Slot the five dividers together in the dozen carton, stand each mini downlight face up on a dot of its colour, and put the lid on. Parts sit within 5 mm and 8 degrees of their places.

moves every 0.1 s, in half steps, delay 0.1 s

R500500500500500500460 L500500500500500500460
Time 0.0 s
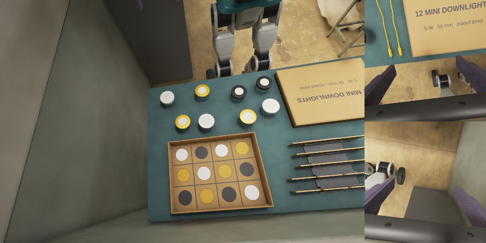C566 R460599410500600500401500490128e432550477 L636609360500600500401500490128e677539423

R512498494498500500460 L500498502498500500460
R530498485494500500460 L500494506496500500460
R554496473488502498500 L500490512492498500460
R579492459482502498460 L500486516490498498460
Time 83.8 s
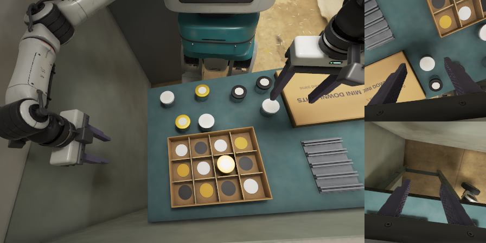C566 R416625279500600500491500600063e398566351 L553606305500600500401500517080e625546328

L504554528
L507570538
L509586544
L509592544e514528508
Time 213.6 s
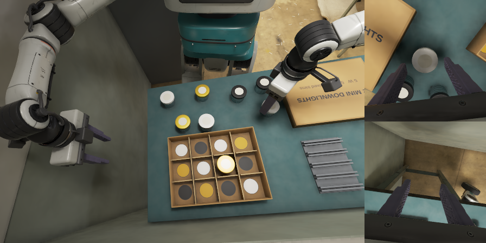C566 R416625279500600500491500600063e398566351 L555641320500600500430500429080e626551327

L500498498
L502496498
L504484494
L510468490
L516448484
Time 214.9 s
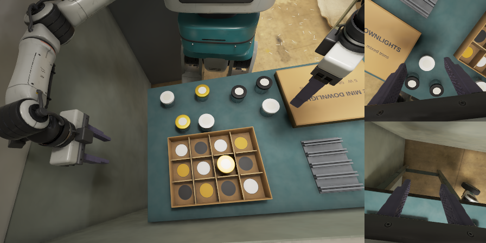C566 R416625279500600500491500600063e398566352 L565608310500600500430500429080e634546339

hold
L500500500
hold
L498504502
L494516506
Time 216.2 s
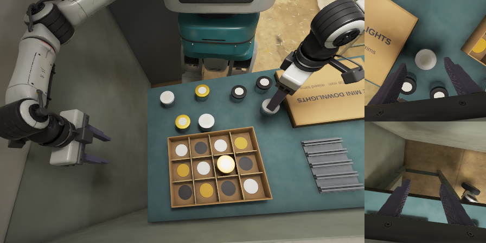C566 R416625279500600500491500600063e398566351 L557632318501600500429501429080e628548331

L494538506
L498520502
hold
hold
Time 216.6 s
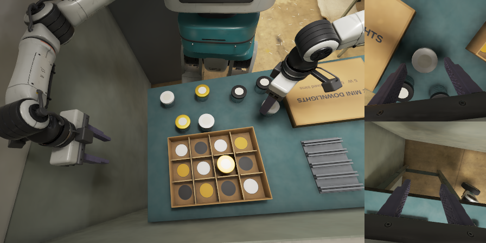C566 R416625279500600500491500600063e398566351 L555641320500600500429500429080e626550327

hold
hold
L506484496
L510466490
L516446484
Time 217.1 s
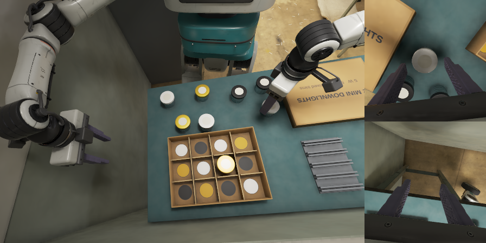C566 R416625279500600500491500600063e398566352 L555640320500600500429500429080e627550328

L522430480
L526414474
L529406469e519482534
L528412474e512482526
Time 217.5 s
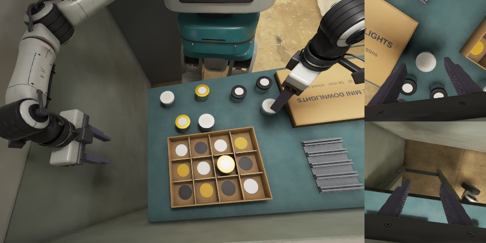C566 R416625279500600500491500600063e398566352 L560624315500600500429500429080e632549335

L524426478e508486518
L518446482
L512464488
L506482494
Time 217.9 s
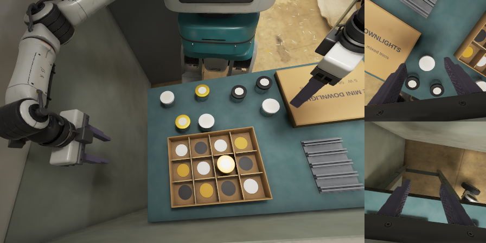C566 R416625279500600500491500600063e398566352 L565608310499600500429500429080e634546339

hold
L500500500
hold
L498502500
L494516506
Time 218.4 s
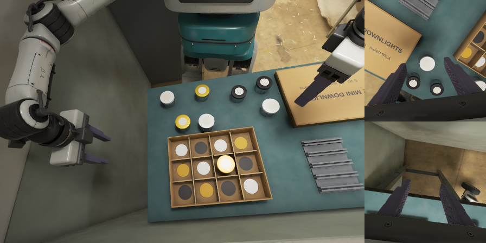C566 R416625279500600500491500600063e398566352 L566606309500600500429500429080e634545340

L488532512
L480552520
L472570526
L469584531e484506474
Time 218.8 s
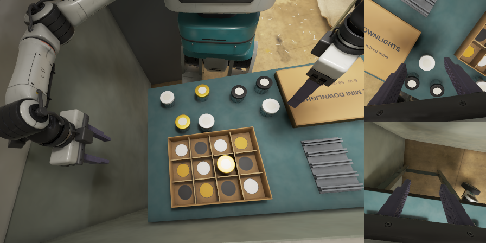C566 R416625279500600500491500600063e398566352 L563612312500600500429500429080e633546338

L469592533e477506468
L474586526e475510466
L480574520
L488556510
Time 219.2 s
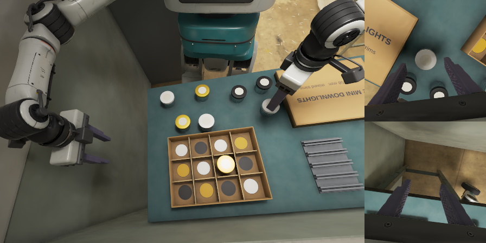C566 R416625279500600500491500600063e398566351 L557632318501600500429501429080e628548331

L494538506
L498520502
hold
hold
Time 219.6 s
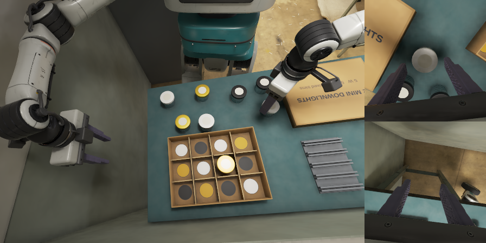C566 R416625279500600500491500600063e398566351 L555641320500600500429500429080e626550327

hold
L506484494
L510466490
L516446484
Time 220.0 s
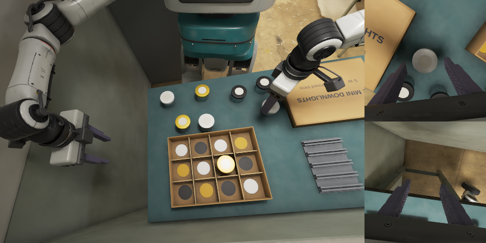C566 R416625279500600500491500600063e398566352 L556638319500600500429500429080e627550328

L522430480
L528414474e523482538
L529406469e519480534
L526412474e512486524
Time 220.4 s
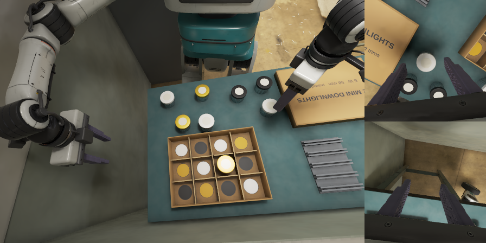C566 R416625279500600500491500600063e398566352 L561622314500600500429499429080e632548335

L524426478e506488516
L518446482
L512464488
L506482494
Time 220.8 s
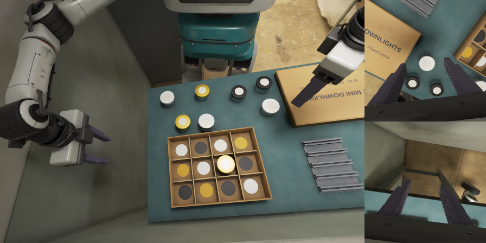C566 R416625279500600500491500600063e398566352 L565607310500600500429500429080e634545339

hold
hold
hold
hold
L494516506
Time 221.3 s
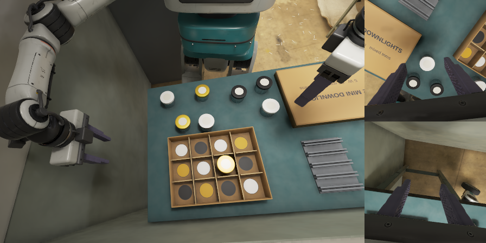C566 R416625279500600500491500600063e398566352 L566606309500600500429500429080e634545340

L488532512
L480552520
L472570526
L469586531e484504474
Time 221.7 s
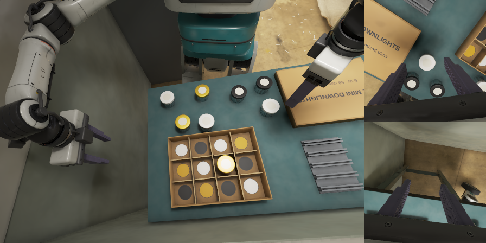C566 R416625279500600500491500600063e398566351 L562614313500600500429500429080e633546338

L469592533e477504468
L472584526
L480574518500498502500
L488556510
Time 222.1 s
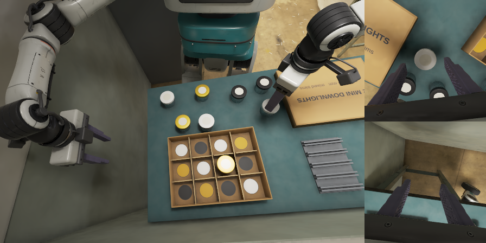C566 R416625279500600500491500600063e398566351 L556634319501600500430500429080e628547331

L494538506
L498520502
L500506500
hold
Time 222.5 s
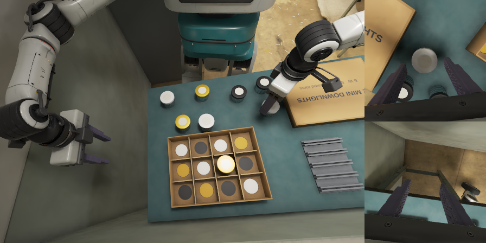C566 R416625279500600500491500600063e398566351 L555641320500600500430500429080e626550327

hold
L504484496
L510466490
L516446484
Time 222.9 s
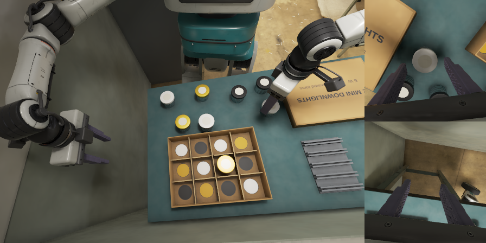C566 R416625279500600500491500600063e398566352 L555638319500600500430500429080e627550328

L522430480
L528414474
L529406469
L528412474
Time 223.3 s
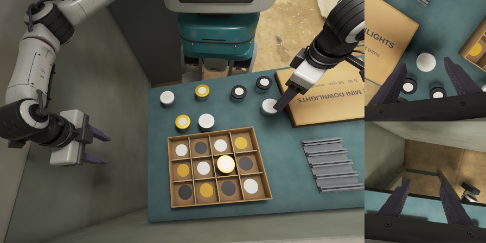C566 R416625279500600500491500600063e398566352 L561622314499600500430499429080e632549335

L522426478
L516446482
L512464488
L506482494
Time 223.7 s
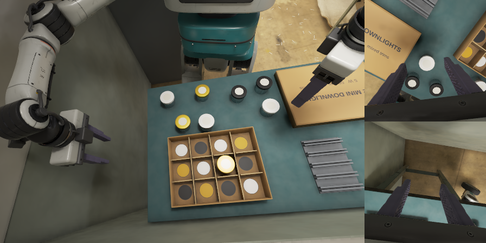C566 R416625279500600500491500600063e398566352 L565607310499600500430500429080e634547339

L502494498
hold
hold
L494516504e498494500
L488534512
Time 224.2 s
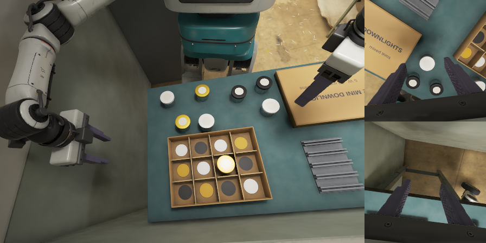C566 R416625279500600500491500600063e398566352 L566606309500600500430500429080e634546339

L480552520
L472570528
L469586531
L469592533500502500500
